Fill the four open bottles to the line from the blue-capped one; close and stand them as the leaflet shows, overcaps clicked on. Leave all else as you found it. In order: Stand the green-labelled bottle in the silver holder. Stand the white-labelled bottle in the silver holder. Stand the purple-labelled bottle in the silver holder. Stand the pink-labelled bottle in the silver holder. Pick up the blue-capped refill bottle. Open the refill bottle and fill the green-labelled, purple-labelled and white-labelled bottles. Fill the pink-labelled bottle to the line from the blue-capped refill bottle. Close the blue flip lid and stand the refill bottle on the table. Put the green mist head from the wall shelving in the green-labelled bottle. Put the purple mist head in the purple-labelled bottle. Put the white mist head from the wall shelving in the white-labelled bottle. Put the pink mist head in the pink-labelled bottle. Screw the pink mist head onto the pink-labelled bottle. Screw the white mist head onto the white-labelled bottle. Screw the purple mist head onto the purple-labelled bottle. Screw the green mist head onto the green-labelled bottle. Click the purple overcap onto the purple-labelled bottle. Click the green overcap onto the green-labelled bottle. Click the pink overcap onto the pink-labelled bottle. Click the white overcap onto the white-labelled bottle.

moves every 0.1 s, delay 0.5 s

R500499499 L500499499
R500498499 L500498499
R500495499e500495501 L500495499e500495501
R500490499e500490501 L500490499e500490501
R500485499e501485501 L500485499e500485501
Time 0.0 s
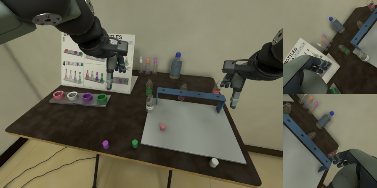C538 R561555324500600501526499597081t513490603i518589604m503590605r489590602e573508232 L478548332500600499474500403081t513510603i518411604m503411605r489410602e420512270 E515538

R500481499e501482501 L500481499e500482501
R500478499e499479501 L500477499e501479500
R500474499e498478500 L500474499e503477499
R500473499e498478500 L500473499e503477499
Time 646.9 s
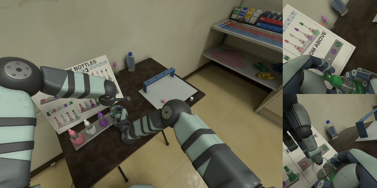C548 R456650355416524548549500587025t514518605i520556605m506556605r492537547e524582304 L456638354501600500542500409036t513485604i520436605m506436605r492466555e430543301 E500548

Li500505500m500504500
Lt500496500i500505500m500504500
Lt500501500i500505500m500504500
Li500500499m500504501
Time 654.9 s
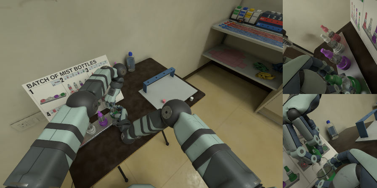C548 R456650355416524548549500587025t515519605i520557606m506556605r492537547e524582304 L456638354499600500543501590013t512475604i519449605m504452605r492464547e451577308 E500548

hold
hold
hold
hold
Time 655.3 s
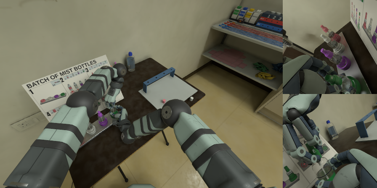C548 R456650355416524548549500587025t515519605i520557606m506556605r492537547e524582304 L456638354499600500543501590013t512475604i520449605m504452605r492464547e452577308 E500548

hold
hold
hold
Rt500529490
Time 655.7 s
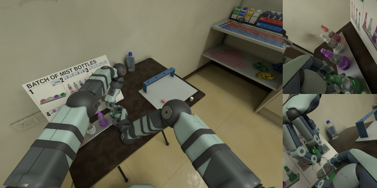C548 R456650355416524548549500587025t515519605i520557606m506556605r492537547e524582304 L456638354499600500543501590013t512475604i520449605m504452605r492464547e452577308 E500548

hold
hold
hold
hold
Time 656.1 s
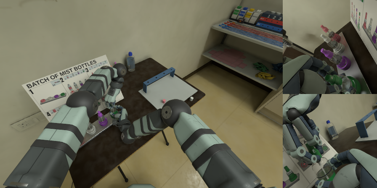C548 R456650355416524548549500587025t515519605i520557606m506556605r492537547e524582304 L456638354499600500543501590013t512475604i520449605m504452605r492464547e452577308 E500548

hold
hold
hold
hold
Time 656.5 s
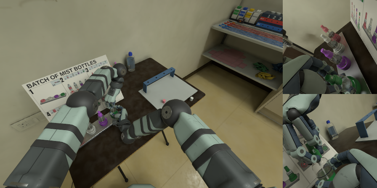C548 R456650355416524548549500587025t514519605i520557606m506556605r492537547e524582304 L456638354499600500543501590013t512475604i520449605m504452605r492464547e452577308 E500548

hold
hold
hold
hold
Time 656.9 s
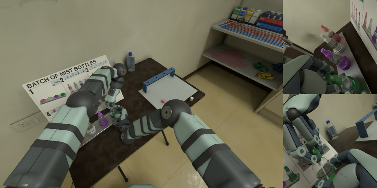C548 R456650355416524548549500587025t514519605i520557606m506556605r492537547e524582304 L456638354499600500543501590013t512475604i520449605m504452605r492464547e452577308 E500548

hold
hold
Rt499529490i499486496 Lt504476490i498515494
hold
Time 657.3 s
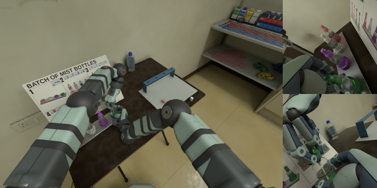C548 R456650355416524548549500587025t514519605i520557606m506556605r492537547e524582304 L456638354499600500543501590013t512475604i520449605m504452605r492464547e452577308 E500548

hold
hold
hold
hold
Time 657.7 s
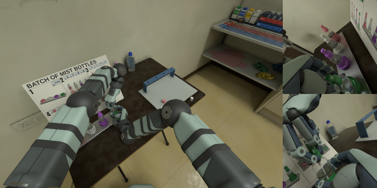C548 R456650355416524548549500587025t514519605i520557606m506556605r492537547e524582304 L456638354499600500543501590013t512475604i520449605m504452605r492464547e452577308 E500548

hold
hold
hold
hold
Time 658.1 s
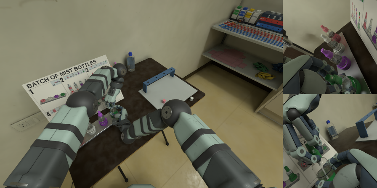C548 R456650355416524548549500587025t514519605i520557606m506557605r492537547e524582304 L456638354499600500543501590012t512475604i521449605m504452605r492464547e452577308 E500548

hold
hold
hold
Li496516493m501507497
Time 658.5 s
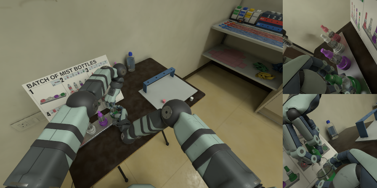C548 R456650355416524548549500587025t514519605i520557606m506557605r492537547e524582304 L456638354499600500543501590012t512475604i521449605m504452605r492464547e452577308 E500548

hold
Lt502485495i498510496m500504498
Lt500497500i502502500m499501500
L501498499t500499500i502500500m499500500
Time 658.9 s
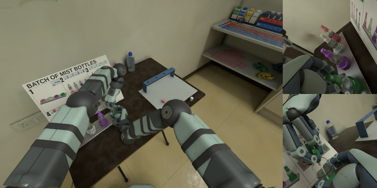C548 R456650355416524548549500587025t514519605i520557606m506557605r492537547e524582304 L456638354499600500543501590012t512475604i521449605m504452605r492464547e452577308 E500548

Lt500500499i501499500m499500500
Li500499500m500499500
Lt500501500i500499500
Lt500504500i500497500m500496500
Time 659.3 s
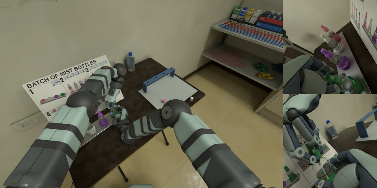C548 R456650355416524548549500587025t514519605i520557606m506557605r492537547e524582304 L456638354499600500543501590013t512476604i518449605m506452605r492464547e452577308 E500548

Lt500506500i500493499m500489499r500501503
Lt501508500i499489499m500485499r500502505
Lt501505500i499493500m501486499r500502506
Lm501495500r500501505
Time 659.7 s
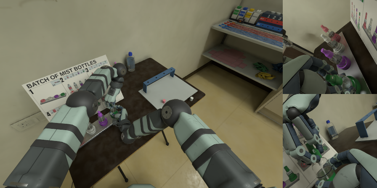C548 R456650355416524548549500587025t514519605i520557606m506557605r492537547e524582304 L456638354499600500543500590017t512477604i521446606m504450606r492464547e451577308 E500548

Lm501501500
Lr500500502
hold
hold
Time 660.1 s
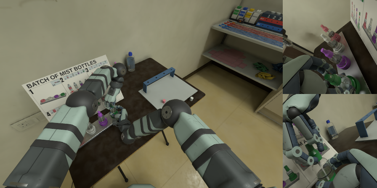C548 R456650354416525548549500587025t513519605i520556606m506557605r492537547e524582304 L456638355500600500543500591031t512483604i520439605m504440605r492465550e451577308 E500548

L500498498
Rt502529490i498488496m499487495
hold
L501499497500497500500
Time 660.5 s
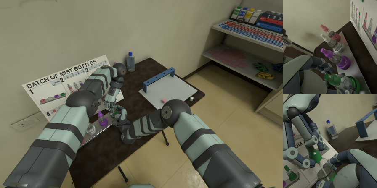C548 R456650354416525548549500587025t512519605i520556606m506557605r492537547e524582304 L456638355500600501542500591037t513485604i520436605m506436605r492466555e451577308 E500548

L501500497500488500500
L500501498500476500500
L500501498500464500500
Rt503530490i499487496 L499500498500456500500
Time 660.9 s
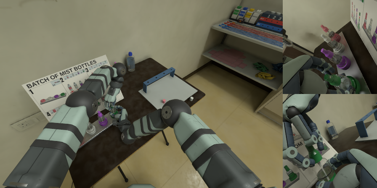C548 R456650354416525548549500587025t513519605i520556605m506557605r492537547e524582304 L456638355500600500542500591037t513486604i520436605m506436605r492466555e451576308 E500548

L499499497500454500500
L500499497500454500500
L500499498501454500500
L500499498501454500500
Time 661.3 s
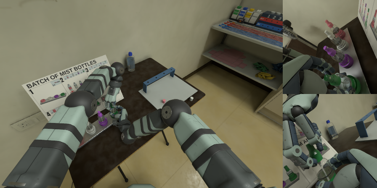C548 R456650354416525548549500587025t513519605i520556605m505557605r492537547e524582304 L456638355499600500518500598037t513486604i520436605m506436605r492466555e448577308 E500548

L500498498500454499500
L500499499500454499500
L500500499501454500500
L501499499501454500500
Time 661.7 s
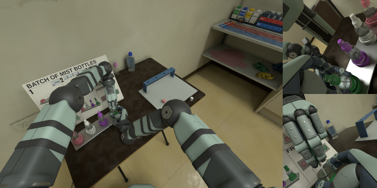C548 R456650354416525548549500587025t513519605i521556605m505556605r492537547e524582304 L456639354499600499459500591037t513486604i520436605m506436605r492466555e440570308 E500548

L501499499501453499500
L501499499501454500500
L500499499500454500500e475492483
L501499499501461500500
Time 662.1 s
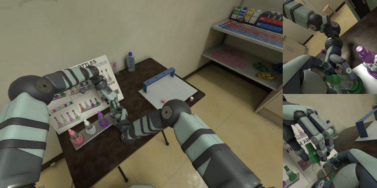C548 R456650354416525548549500587025t513519605i521556605m505556605r492537547e524582304 L456638354499600499410500544037t513486604i520436605m506436605r492466555e424558304 E500548

Rt504530489 L500500499501479500500
L501499500501494500500
hold
hold
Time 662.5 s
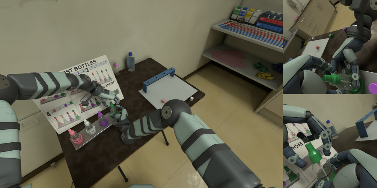C548 R456650355416524548549500587025t513519605i521556605m505556605r492537547e525582304 L456638354500600499405499468037t513486604i520436605m506436605r492466555e408549294 E500548

hold
hold
hold
hold
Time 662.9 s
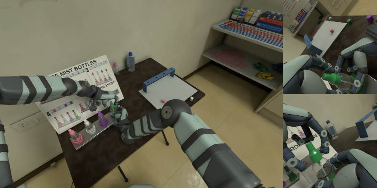C548 R456650355416524548549500587025t515519605i521556605m505556605r492537547e525582304 L456638354500600499418500443037t513486604i520436605m506436605r492466555e406548293 E500548

hold
hold
hold
hold
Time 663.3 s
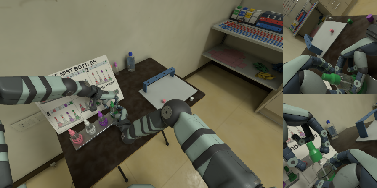C548 R456650355416524548549500587025t515519605i521556605m505556605r492537547e525582304 L456638354500600500418500443037t513486604i520436605m506436605r492466555e406548293 E500548

hold
hold
hold
Rt501530489i497487496
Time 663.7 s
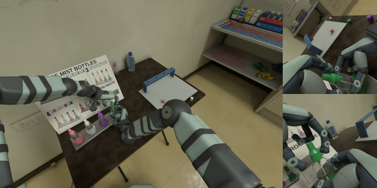C548 R456650355416524548549500587025t515519605i521556605m505556605r492537547e525582304 L456638354500600500418500443037t513486604i520436605m506436605r492466555e406548293 E500548

hold
hold
hold
hold
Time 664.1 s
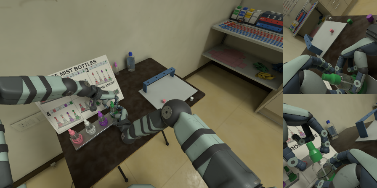C548 R456650355416524548549500587025t515519605i521556605m505556605r492537547e524582304 L456638354500600500418500443037t513486604i520436605m506436605r492466555e406548292 E500548

hold
L502499499
L503498500
hold
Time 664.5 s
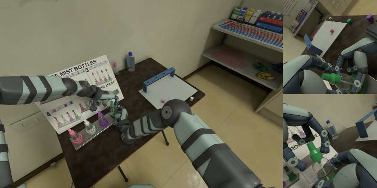C548 R456650355416524548549500587025t514519605i520556605m505556605r492537547e524582304 L456638354500600500418500443037t513486604i520436605m506436605r492466555e406548293 E500548

hold
hold
hold
hold
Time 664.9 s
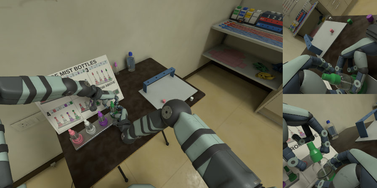C548 R456650355416524548549500587025t514519605i519557605m505556605r492537547e524582304 L456638354500600500418500443037t513486604i520436605m506436605r492466555e406548293 E500548

Lt500499501i500502500
Rt500529489 Lt500496501i500505500m500504501
Lt500495500i500506500
Lt500494500i500506500m500505501
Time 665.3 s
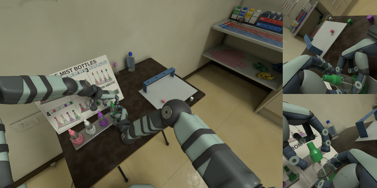C548 R456650355416524548549500587025t514519605i519557605m505556605r492537547e524582304 L457638355500600500418500443037t513486604i520436605m506436605r492466555e406548293 E500548

Lt500494500i500506500m500506500
Lt500495500i500506500m500506500
Lt500495500i500506500m500506500
L501499499t500495500i500506500m500506500
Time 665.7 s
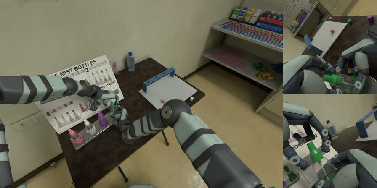C548 R456650355416524548549500587025t514519605i519556605m505556605r492537547e524582304 L457638355500600500418500443035t513485605i520438606m506437605r492466555e406548293 E500548

Lt500499499i500501499m500506499
Li500500499m500507499
Lt500492498i499506499m500503499
Lt501482495i499510497m499505497r500499498
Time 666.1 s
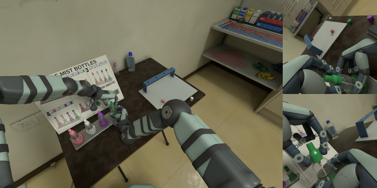C548 R456650355416524548549500587025t513519605i519556605m505556605r492537547e524582304 L457638355500600500418500443020t513478605i520445606m506444606r492466555e406548293 E500548

Lt502478494i498512497m499507496r500500497
hold
L501499499500501500500r500500498
L501499499500509500500t503480493i498513495r500500498
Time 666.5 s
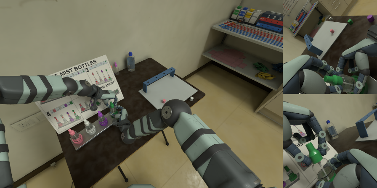C548 R456650355416524548549500587025t513519605i519556605m505556605r492537547e524582304 L457638355500600500418500443017t513478605i520447605m506450606r492466555e406548293 E500548

L501499499500518500500m500508496r500500498
Rt503530490 L501499500500522500500r500500498
L501499499500523501500t502479492i497514495r500500498
L501499499500523501500m499507497r500499498
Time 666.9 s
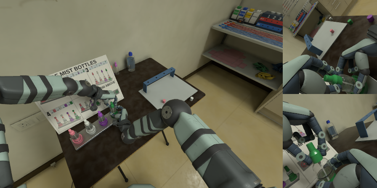C548 R456650355416524548549500587025t513519605i519556605m505556605r492537547e525582304 L457638355500600500418500443013t512475605i520448606m505450605r492466553e406548293 E500548

L501499499499523500500t500477492i497515495r500499498
L501499499499523500500t499475490i497517493m499508496
L501499498500523500500r500499499
L501499498500515500500t497476490i497518493r500499499
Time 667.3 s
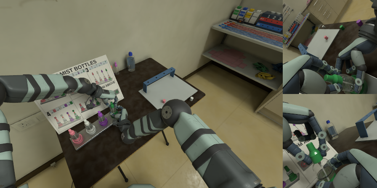C548 R456650355416524548549500587025t513519605i519556605m505556605r492537547e525582304 L457638355500600500406500466013t514475605i521448606m506451605r492466550e410549295 E500548

hold
hold
Lt495476490m501506497
hold
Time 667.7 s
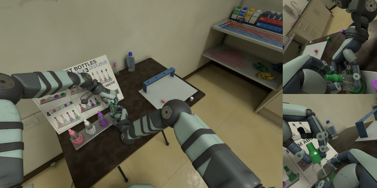C548 R456650355416524548550500587025t513518605i519556605m505556605r492537547e525582304 L457638355500600499400500496012t516474605i520447606m504452605r492465548e414551299 E500548

hold
Lt493476490
hold
hold
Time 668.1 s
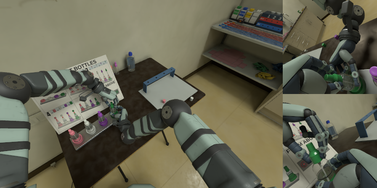C548 R456650355416524548550500587025t513518605i519556605m505556605r492537547e524582304 L457638354500600499400500509012t517474605i520446606m504453604r492464547e417553300 E500548

hold
Lt492476490m500506498
hold
hold
